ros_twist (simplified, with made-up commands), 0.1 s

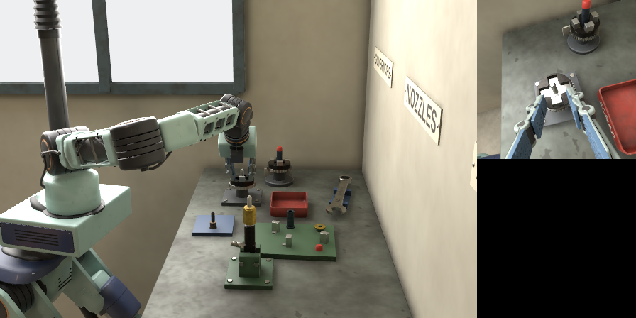R 367 314 90, -13 60 -79, 98 21 1, 37. Base. Camera 820 -1170 640, -28 91 -31, 96 29 -1

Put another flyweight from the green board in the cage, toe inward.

twist: {linear: {x: 0.009, y: -0.013, z: 0.115}, angular: {x: 0.00, y: 0.00, z: -0.04}}
gripper: {position: 0.037}
cmd_vel: {linear: {x: 0.000, y: 0.000}, angular: {z: 0.00}}
